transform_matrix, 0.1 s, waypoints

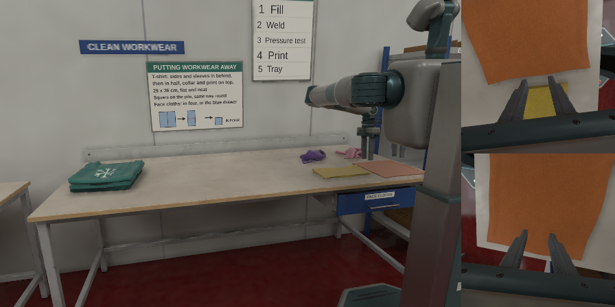R 505 -324 873, -11 0 -99, 99 2 -11, 43. L 503 -127 873, -11 0 -99, -99 -1 11, 42. Base. Camera -811 908 1285, 95 -19 -24, -20 -98 -2
right matrix: -0.015 0.994 -0.112 0.505 1.000 0.016 0.004 -0.324 0.006 -0.112 -0.994 0.873; gripper: 0.043
left matrix: 0.010 -0.994 -0.110 0.503 -1.000 -0.010 0.001 -0.127 -0.002 0.110 -0.994 0.873; gripper: 0.042
base: 0.000 0.000 0.000

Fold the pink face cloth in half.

right matrix: -0.018 0.996 -0.085 0.500 1.000 0.018 0.004 -0.340 0.006 -0.085 -0.996 0.867
left matrix: 0.007 -0.990 -0.142 0.497 -1.000 -0.007 0.001 -0.142 -0.001 0.142 -0.990 0.867
